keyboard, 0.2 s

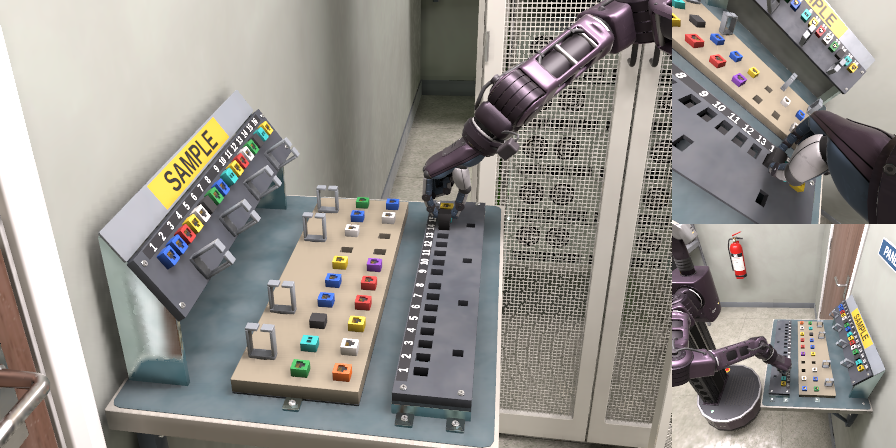R 141 545 1042, 1 100 -2, -98 1 20, 8, tips 13 25 104, 13 53 105, 5 38 52, -8 35 47, -18 35 43. Base. Camera 597, -2 47 88, 100 5 0

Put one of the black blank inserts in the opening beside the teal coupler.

> d1 f6 x8
